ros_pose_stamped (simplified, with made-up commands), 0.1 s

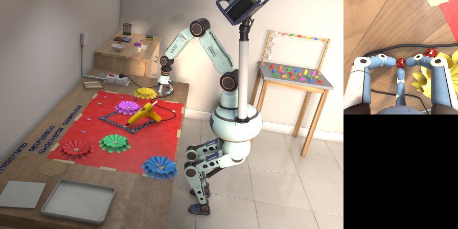R 394 -192 749, 1 0 -100, 97 26 1, 20, tips 0 -20 132, 17 10 132, -14 8 132. Base. Camera 225 2013 1722, 3 -89 -45, -99 -10 13
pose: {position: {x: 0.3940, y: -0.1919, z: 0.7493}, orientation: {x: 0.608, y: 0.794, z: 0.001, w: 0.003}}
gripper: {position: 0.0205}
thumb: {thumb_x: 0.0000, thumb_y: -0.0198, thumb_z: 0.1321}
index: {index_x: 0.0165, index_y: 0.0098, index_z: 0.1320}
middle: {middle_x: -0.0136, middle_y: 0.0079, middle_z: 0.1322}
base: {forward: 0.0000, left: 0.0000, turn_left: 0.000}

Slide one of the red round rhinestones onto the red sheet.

pose: {position: {x: 0.3940, y: -0.1919, z: 0.7500}, orientation: {x: 0.608, y: 0.794, z: 0.001, w: 0.003}}
gripper: {position: 0.0055}
thumb: {thumb_x: 0.0000, thumb_y: -0.0173, thumb_z: 0.1312}
index: {index_x: 0.0126, index_y: 0.0077, index_z: 0.1303}
middle: {middle_x: -0.0097, middle_y: 0.0054, middle_z: 0.1303}
base: {forward: 0.0000, left: -0.0002, turn_left: 0.000}
